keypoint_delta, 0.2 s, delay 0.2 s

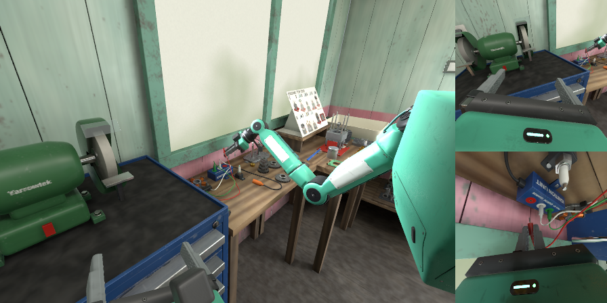R -2 423 953, -74 67 9, 5 18 -98, 11. L -111 256 207, -54 7 84, 81 34 48, 110. Base. Camera 539, 0 40 92, 100 -1 0

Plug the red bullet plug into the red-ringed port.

R503531497495493497487483517 L500500500500500500500500500 B500500500
